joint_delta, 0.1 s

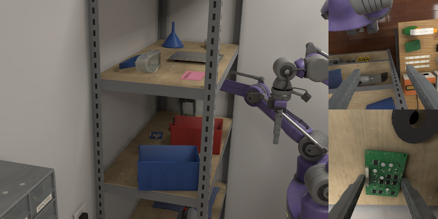R joints 25 56 83 -12 80 72, 611 -537 23, -3 -26 -97, 99 -10 0, 63. L joints 9 -41 58 1 84 -9, 151 199 259, 0 0 -100, 0 100 0, 80. Torso joints 316. Camera 205 1534 796, 24 -91 -33, -96 -26 2

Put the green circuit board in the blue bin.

R501504470500500499491 L499500500500500501500
